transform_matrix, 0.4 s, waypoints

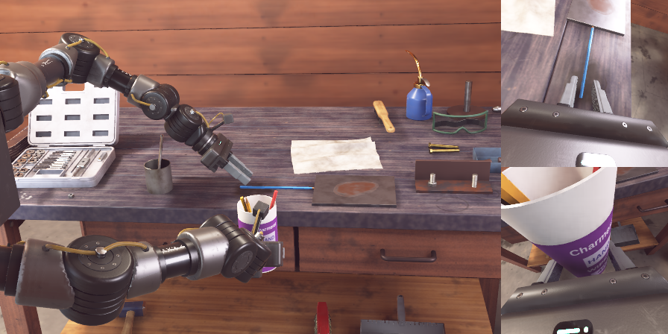R 586 249 865, -2 86 -50, 100 2 0, 76. L 497 630 854, 72 0 -69, 0 -100 0, 27. Camera 796 -956 1609, -16 90 -41, 99 15 -6
right matrix: -0.016 1.000 -0.018 0.586 0.501 0.023 0.865 0.249 0.865 0.005 -0.502 0.865; gripper: 0.076
left matrix: 0.693 0.001 0.721 0.497 0.000 -1.000 0.001 0.630 0.721 -0.001 -0.693 0.854; gripper: 0.027

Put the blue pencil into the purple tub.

right matrix: -0.016 1.000 -0.017 0.586 0.500 0.023 0.866 0.249 0.866 0.005 -0.500 0.865; gripper: 0.070
left matrix: 0.694 0.002 0.720 0.502 0.001 -1.000 0.002 0.630 0.720 -0.001 -0.694 0.835; gripper: 0.022
